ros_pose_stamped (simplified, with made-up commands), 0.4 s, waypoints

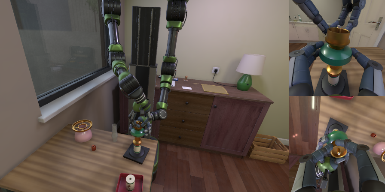R 560 89 974, 3 -6 -100, 28 -96 6, 17, tips 0 -17 142, 12 5 140, -12 30 147. L 545 81 922, 98 -21 1, -21 -98 -2, 68, tips 0 42 145, 12 -40 146, -12 -44 146. Base. Camera 1175 179 1420, -91 -11 -41, -14 99 6
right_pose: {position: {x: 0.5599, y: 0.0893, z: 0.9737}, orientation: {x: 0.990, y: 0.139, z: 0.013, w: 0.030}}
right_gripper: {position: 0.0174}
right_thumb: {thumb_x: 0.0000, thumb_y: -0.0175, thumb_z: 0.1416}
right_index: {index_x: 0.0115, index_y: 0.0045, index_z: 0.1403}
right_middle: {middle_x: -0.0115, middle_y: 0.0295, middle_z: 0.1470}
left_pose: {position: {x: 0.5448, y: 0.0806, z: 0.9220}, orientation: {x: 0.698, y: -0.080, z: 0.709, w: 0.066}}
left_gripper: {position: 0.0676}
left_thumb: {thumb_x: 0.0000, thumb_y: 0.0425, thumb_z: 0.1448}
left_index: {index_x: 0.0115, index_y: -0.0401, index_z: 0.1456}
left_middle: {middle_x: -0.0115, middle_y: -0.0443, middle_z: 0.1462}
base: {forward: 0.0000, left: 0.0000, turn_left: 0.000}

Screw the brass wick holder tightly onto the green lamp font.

right_pose: {position: {x: 0.5596, y: 0.0886, z: 0.9739}, orientation: {x: 0.990, y: 0.139, z: 0.012, w: 0.031}}
right_gripper: {position: 0.0005}
right_thumb: {thumb_x: 0.0000, thumb_y: 0.0076, thumb_z: 0.1305}
right_index: {index_x: 0.0115, index_y: -0.0020, index_z: 0.1380}
right_middle: {middle_x: -0.0115, middle_y: -0.0055, middle_z: 0.1340}
left_pose: {position: {x: 0.5460, y: 0.0812, z: 0.9206}, orientation: {x: 0.701, y: -0.075, z: 0.706, w: 0.070}}
left_gripper: {position: 0.0532}
left_thumb: {thumb_x: 0.0000, thumb_y: 0.0011, thumb_z: 0.1323}
left_index: {index_x: 0.0115, index_y: -0.0083, index_z: 0.1384}
left_middle: {middle_x: -0.0115, middle_y: -0.0070, middle_z: 0.1366}
base: {forward: 0.0001, left: 0.0001, turn_left: 0.000}
